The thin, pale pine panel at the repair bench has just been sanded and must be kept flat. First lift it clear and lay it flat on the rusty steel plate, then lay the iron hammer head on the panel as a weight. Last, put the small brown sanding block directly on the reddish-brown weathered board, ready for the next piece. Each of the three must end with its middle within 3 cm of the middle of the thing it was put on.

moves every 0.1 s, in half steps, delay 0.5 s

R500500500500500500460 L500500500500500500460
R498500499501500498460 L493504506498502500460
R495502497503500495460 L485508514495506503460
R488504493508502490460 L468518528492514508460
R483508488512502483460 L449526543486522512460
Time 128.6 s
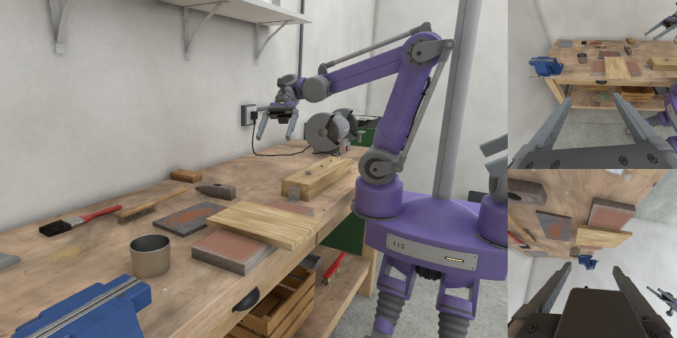C515 R515547499473556421592492463080e614486492 L575528356429556543547493588080e658494425

R479512482518502479460 L437534554480528513462
R478516478521502476500 L432536560479530513500
R480520476523504478500 L430538560479530515500
R485522471524504480500 L430538560479530515500
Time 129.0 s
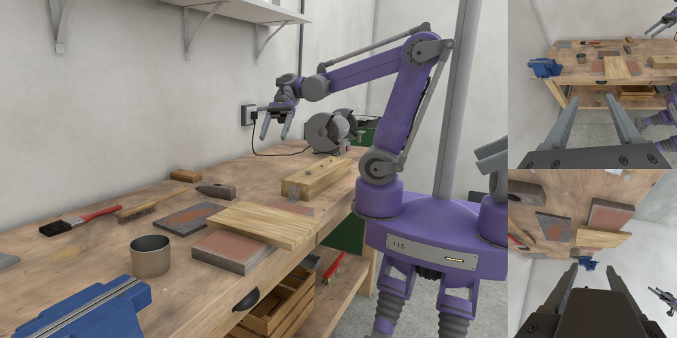C515 R514548499475558422592490462047e614486492 L573529358430556544550496586046e657494426

R488524468526504481500 L432540560479530515500
R492526469527502483500 L432540560481530515500
R494528468528502487500 L432540560481530515500
R498530466531504491500 L432540560479530515500
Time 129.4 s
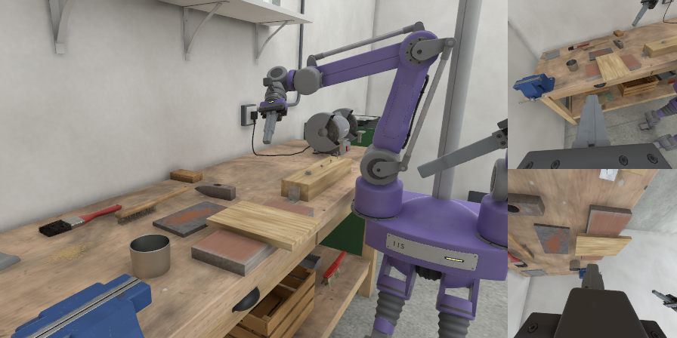C515 R510550495484571431589481459000e613485496 L559537369434556550566513574000e654494428

R502532465532504494500 L432540560479530515500
R504534464533504498500 L432540558479530515500
R504536464532502505500 L434542557479530515500
R508536463531502509500 L434542557479530515500
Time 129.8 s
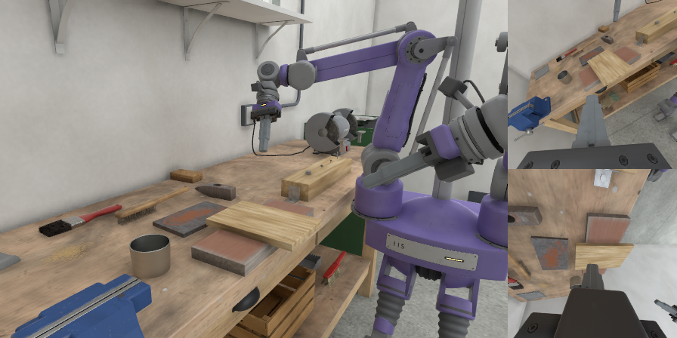C515 R508556488493585447585478453000e612484500 L545545382439556556578531554000e648496428

R512536466528502514500 L434542557479528515500
R515538468525500519500 L434542557479528515500
R517540469522498522500 L434544559479530515500
R520538471518498524500 L434546557479530515500
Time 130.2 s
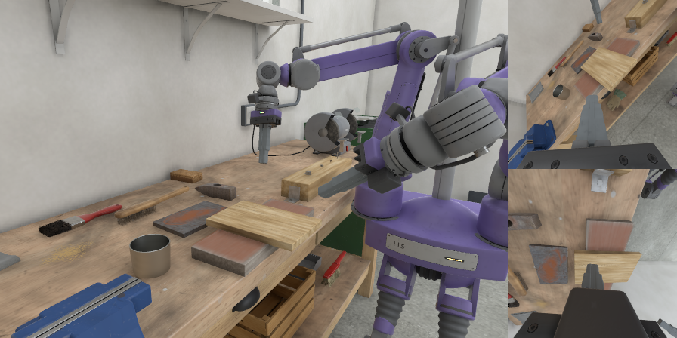C515 R508563480494595469583487446000e613484504 L530554395446559560583546530000e640499427

R523536476515498527500 L433546555481530515500
R528536481511498530500 L435546555481530515500
R530532489507498529500 L439550554479528515500
R530526495503496528500 L442552549479528515500
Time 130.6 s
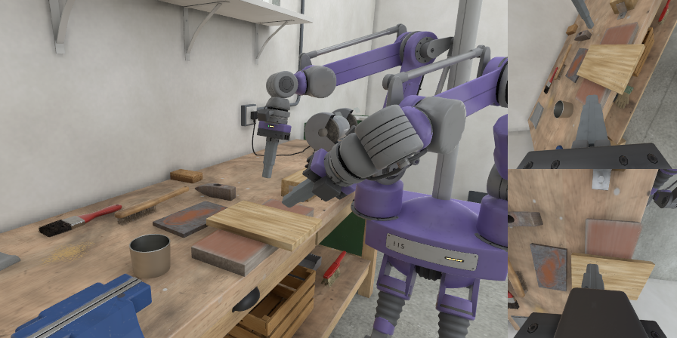C515 R510571473483598489583508445000e616484510 L516563407452563562581558503000e631505427

R524518498501496522500 L456544538484522512500
R516512500499498515500 L473532523489514507500
R509506502499500506500 L486518510495508503500
L493508504
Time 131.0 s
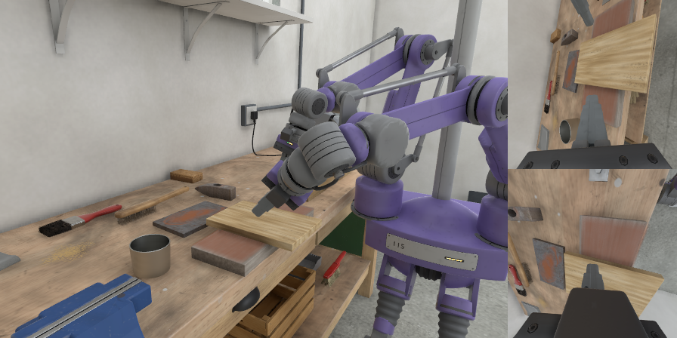C515 R516579468463593499580531449000e621485519 L501573419459567562572565477000e619514428

hold
R500500500500500500500
hold
L500500500498500500500
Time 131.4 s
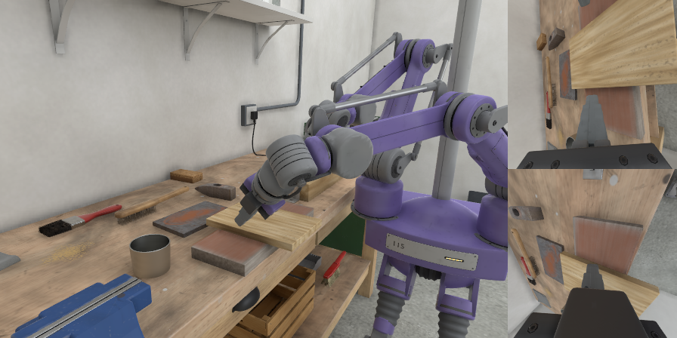C515 R520582468450587498576542450000e625487528 L493582426463571560562567460000e611523430

L500500500
hold
hold
R500510500 L502510500
R498526499 L502524500
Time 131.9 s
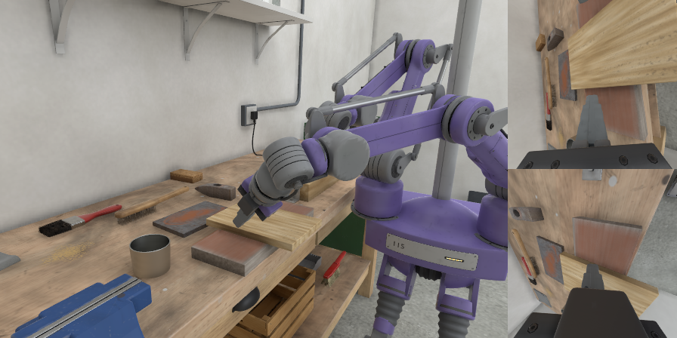C515 R520582468450587498576543450000e625487528 L493582426463571561562567459000e610524431

R497534497 L502532501
R496532493 L503532505
R493522489 L507524511
R490510484 L510510516
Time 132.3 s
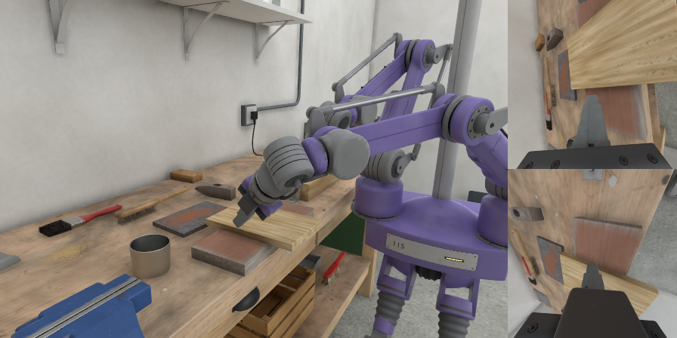C515 R520582468450587498576543450000e625487528 L493582426463571560562567459000e610524431

R488502482 L512502518
R488500484 L512500518
R490496484 L511496518502500500500
R490490484 L507492519
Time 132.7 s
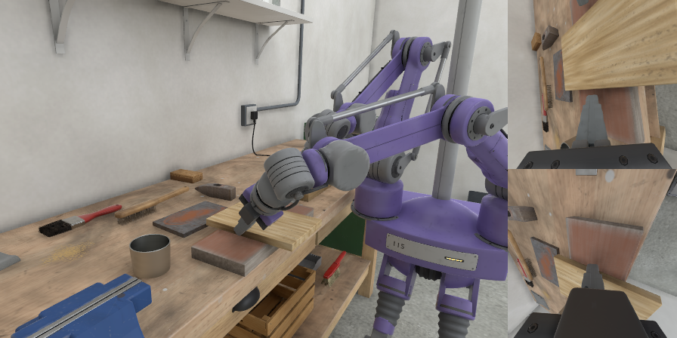C515 R520588467450587498576543450000e621486525 L493588427463571560562567459000e610524430

R490488484 L507490521
R490488484 L507488521
R490486486 L507486521
R493480487 L504480517
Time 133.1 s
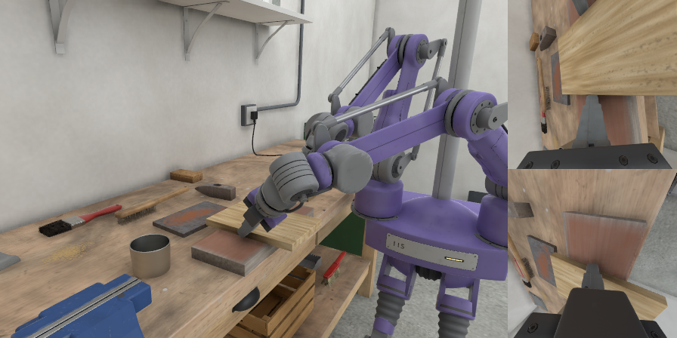C515 R518590465451587500575543450000e617484522 L495589428462571559562567459000e612521432

R493472487 L504472516
R493466489 L506466515
R493466489 L506468515
R493472489 L506474515
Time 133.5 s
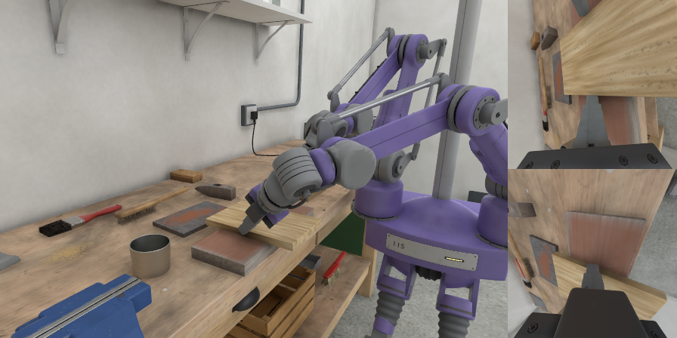C515 R518588465451587501576543450000e617485522 L495588429461571558562567460000e613519432

R493482489 L506482515
hold
hold
L504498516
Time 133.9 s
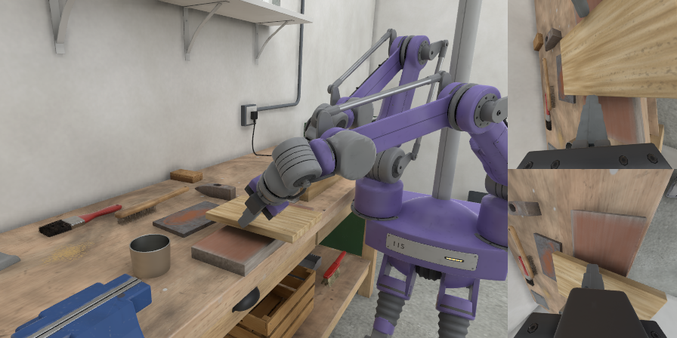C515 R518583465451587501576543451000e620485524 L495583429461571558562567459000e614518433

R486494493495496503500 L502494516505500497500
R477490497495492503500 L498490519505496497500
R464486505497484503500 L493488520504490499500
R451486510497476503500 L487486524504482499500
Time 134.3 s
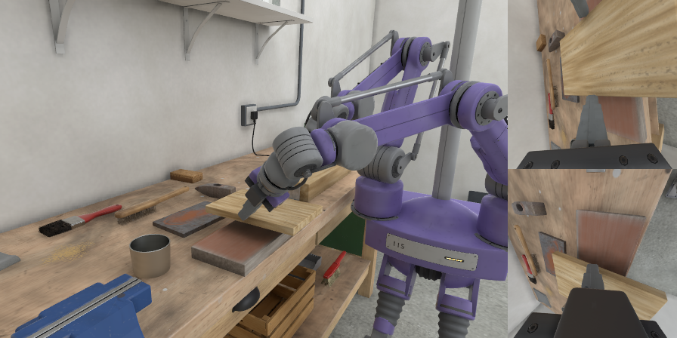C515 R518580465451587501576543451000e621486526 L495579429461571558562567459000e614517433

R438486517495468503500 L486486526504474499500
R430486519495464503500 L484488529506470499500
R427488520495462503500 L483490531506468499500
R424490518495462503500 L481492531505466497500
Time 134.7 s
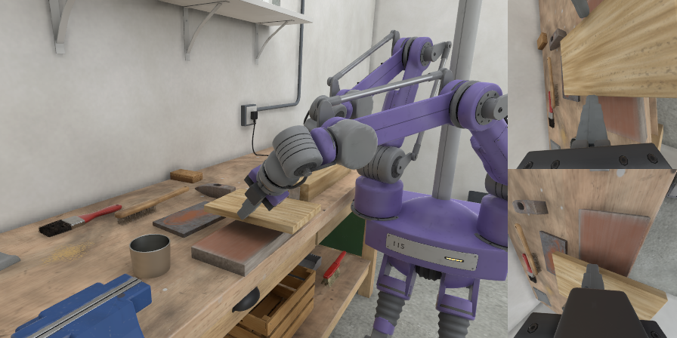C515 R516579466451587499577543452000e622486525 L495578429460571558563567461000e614516433

R426492516495462503500 L481494533503466497500
R428496515496462501500 L482496535504466499500
R429498513496460501500 L482498537504466499500
R429498511494460501500 L483500539504464499500
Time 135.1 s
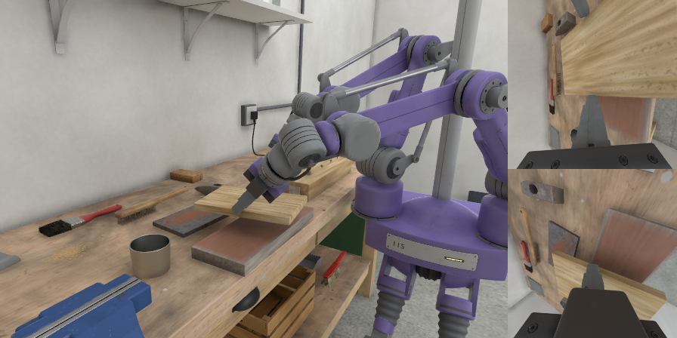C515 R505577471453587490585542469000e623485517 L491576431449571549569568474000e618510437

R428500509494462501500 L481500540506464499500
R430502507496462501500 L479502542506466501500
R433504504496462501500 L480504544504466501500
R435504503496460499500 L480504544504466501500
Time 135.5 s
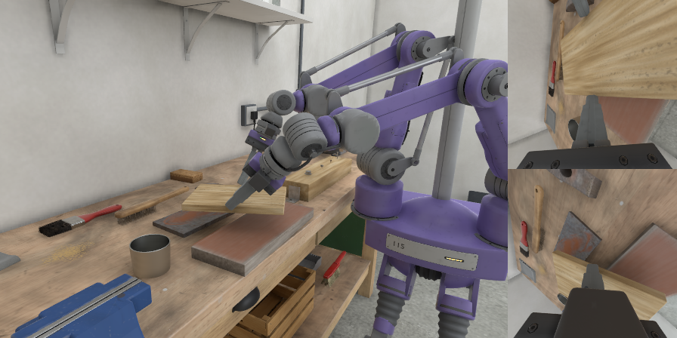C515 R490576476457587477590542492000e612483507 L487575434438571533574567493000e622505442

R436506501496460499500 L478506546504466501500
R438510501496462499500 L476508547504464501500
R442514498494462499500 L474512547504464501500
R443516495493462498500 L474518547504466501500
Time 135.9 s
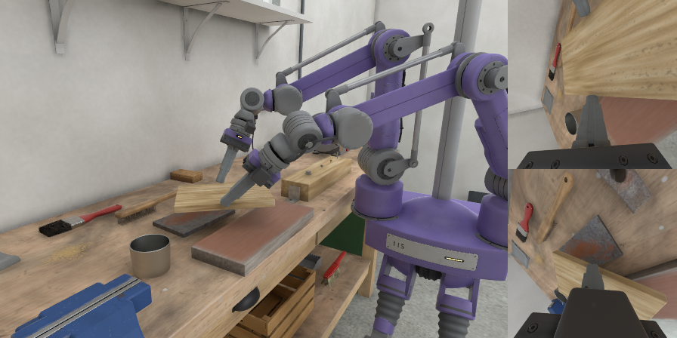C515 R475576481465587466589542517000e593484503 L483576439431571515573567514000e624502447

R452528495495466497500 L474528545503472503500
R460538495496474499500 L475536541503478503500
R474544494496482499500 L477544534503486503500
R486544493 L482546527505494503500
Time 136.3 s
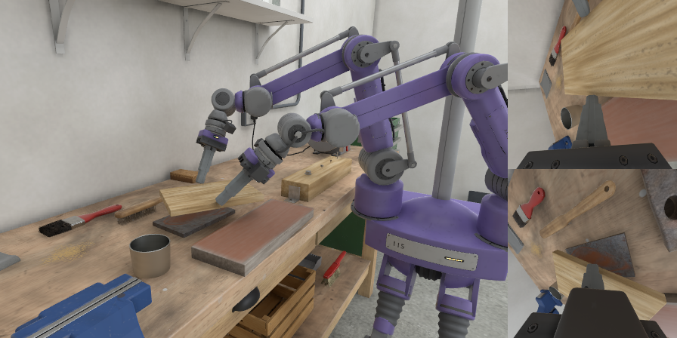C515 R461578483475588459581542541000e573488504 L480577445430571497567567533000e622502452

R498538492497494497500 L486538520
R503526489 L491528514
R507516488 L493516514
L493506514
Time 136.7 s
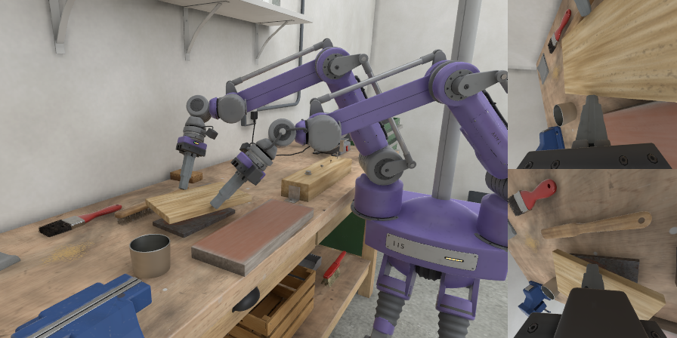C515 R449584485485587453570542557000e556496506 L476583451432571481557567547000e616507458

R508504490 L493502514502502501500
hold
hold
R504504493 L494502510
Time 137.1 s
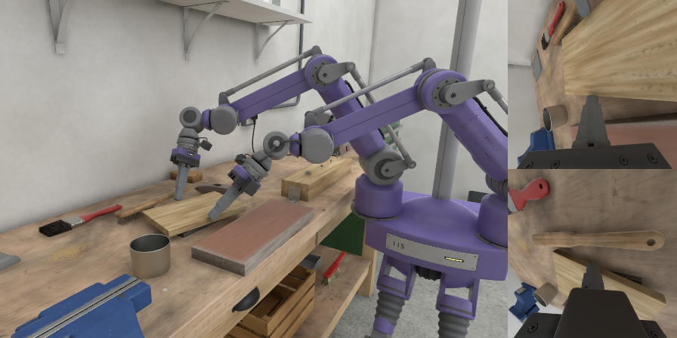C515 R446592485487587453568542560000e550500507 L474591453433571479555567549000e612511460

R501504496 L498502507
R495496503 L504494499
R490482511498498499540 L510484491502502501540
R495456520500498502540 L518460479500498502540
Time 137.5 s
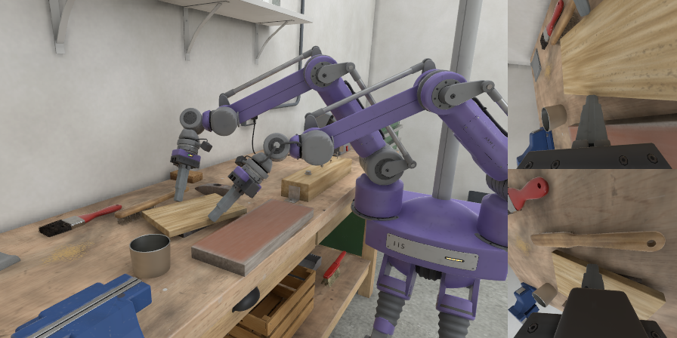C515 R446592485487587453568543560000e549501507 L474592453433571478555567549000e612511460

R509436529505494505540 L526440471500496500540
R535434543513488509540 L539432456500492498540
R559446558517484512540 L550436443500486498540
R574462568520482516535 L561448430500484498540
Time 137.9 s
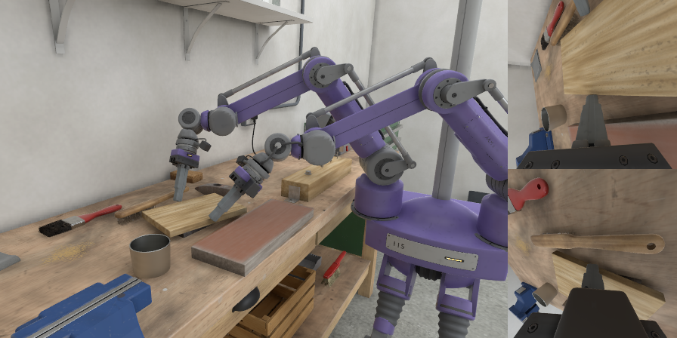C515 R445592486488587452568542560000e548501507 L475591453432571479555567549000e612510459

R582478575522482515500 L569462421500484498536
R579498573522482515500 L572470417498484499500
R572512567520482514500 L572476417498482499500
R549516548514486509500 L574480416498482499500
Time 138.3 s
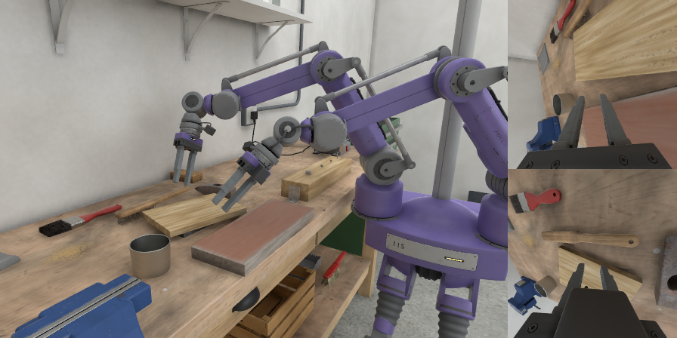C515 R449580494487589456561542567038e554497508 L481579446434571476553567552036e619504457

R527516526509492504500 L574482416497482497500
R511512512 L574486414499482496500
R505506505502498501500 L574488414500482498500
L576488416498482499500
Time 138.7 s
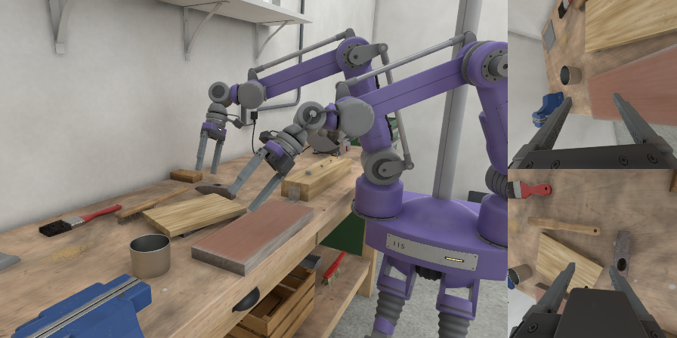C515 R466576509481593468547537580066e572488508 L496571429438572468548567557079e632495453

L576488416497484497500
L576492416497484497500
L576494414498482499500
L576494414500482498500
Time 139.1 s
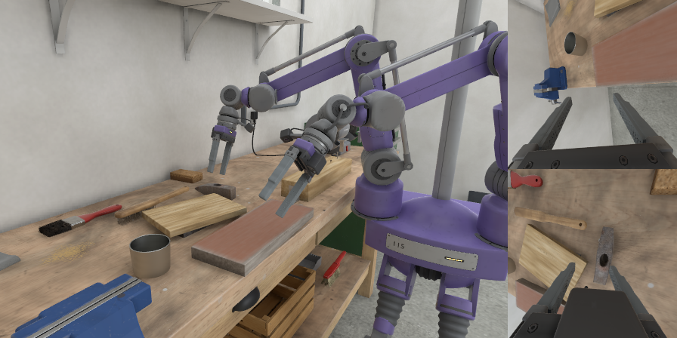C515 R471579514480594473541534585066e578486507 L512568411444572460541566563079e643490451

L576494416499482496500
L578498415497482497500
L578500415498482499500
L576502416498482499500
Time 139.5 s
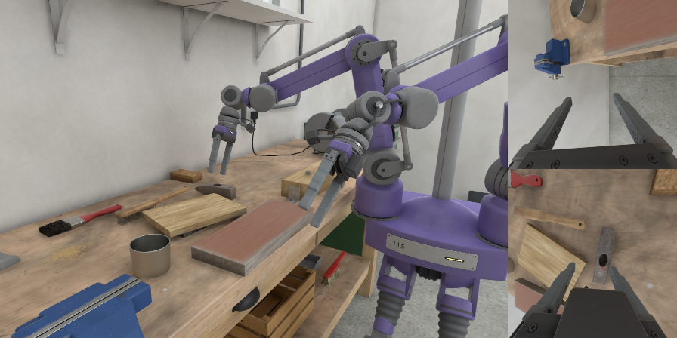C515 R472579515479594473541534585066e578486507 L529565393450573452534567566079e653487450

L574504416497484497500
L573510421497484497500
L567516428500484498500
L547516449500488498500
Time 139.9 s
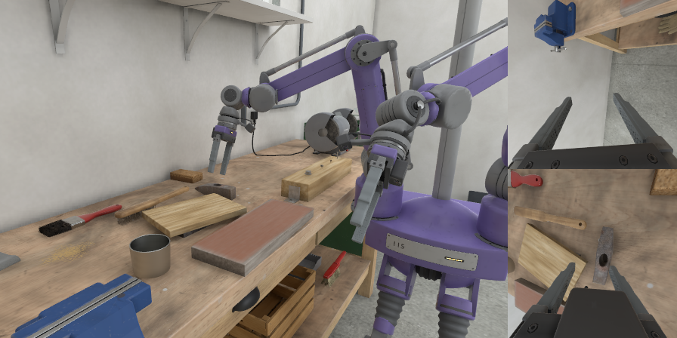C515 R471579514479594473541534585066e578486507 L545565375458573446526567570079e659485450

L527512469500492498500
L513506485
L506502492
hold
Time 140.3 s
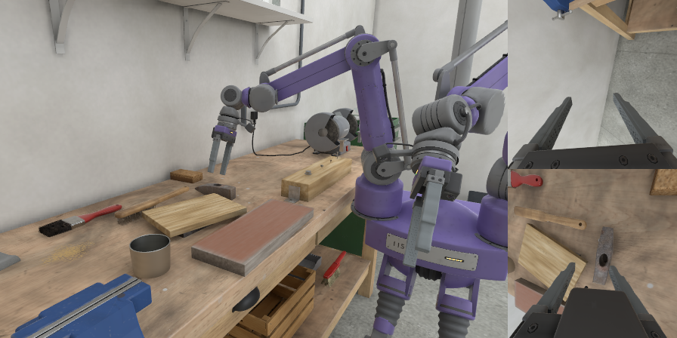C515 R471579514479594473541534585066e578486507 L561566358466573440519567571079e662485450

hold
hold
R501510504
R504524507500502500500
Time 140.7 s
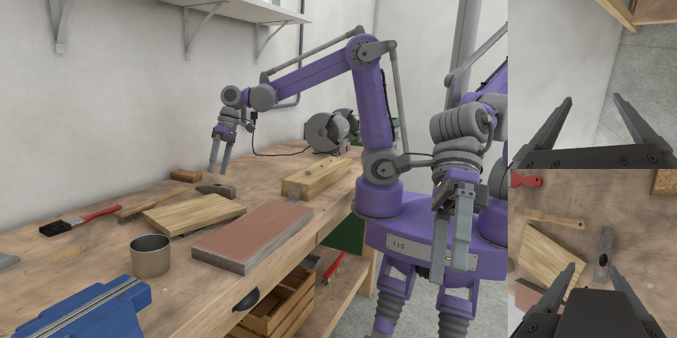C515 R471579514479594473541534585066e578486507 L567568351469573439516567572079e662485449

R504542507
R502556508500502498500
R499558506500502498500
R499550504
R500532502
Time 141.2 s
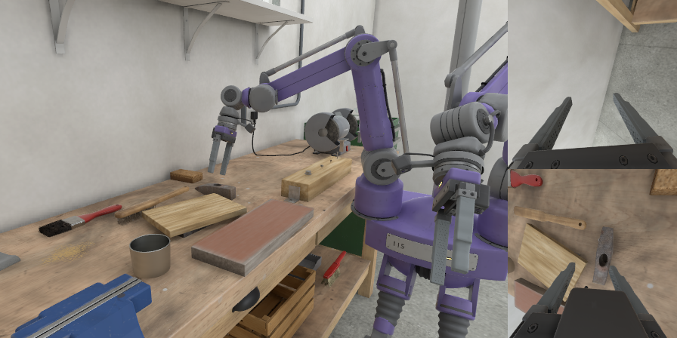C515 R472580515479594473541534585066e578486507 L567568351469573439516567572079e662485449

R500518500
hold
hold
R500500500500500500460
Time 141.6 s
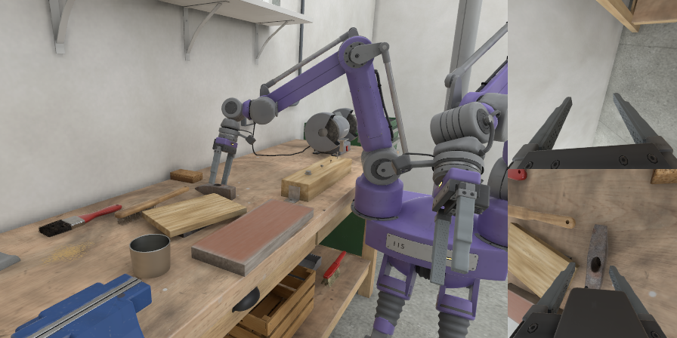C515 R472590516479594473542534584066e573488509 L567568351469573439516567572079e662485449

R502500500500500500460
R500500500500500500460
R500500500500500500460
R500500500500500500490
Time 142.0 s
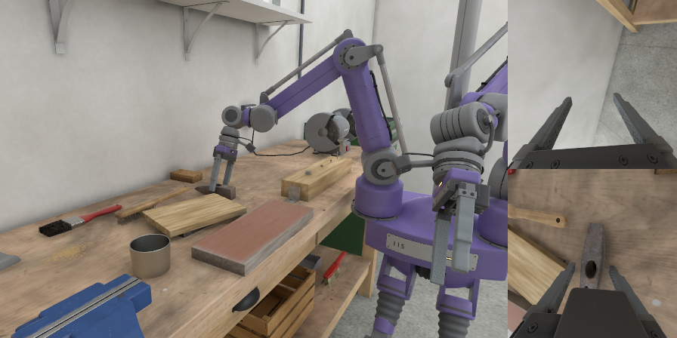C515 R472595516479594473542534584066e570489509 L567568351469573439516567572079e662485449

R499506496498500500490
R497506497498500500490
R497498495498500500490
R497486495
